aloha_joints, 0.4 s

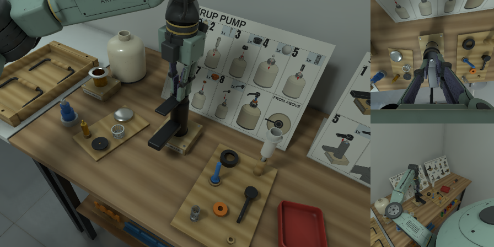R joints -28 106 77 78 -104 -105 124, 774 -129 185, 0 0 -100, 2 -100 0, 16. Torso joints 618. Camera 384 -428 589, 56 39 -73, 62 -78 5
[-0.488, 1.858, 1.346, 1.368, -1.818, -1.840, 2.171, 0.13, 0.618]

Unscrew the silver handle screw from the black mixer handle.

[-0.488, 1.845, 1.331, 1.366, -1.802, -1.854, 2.582, 0.13, 0.618]
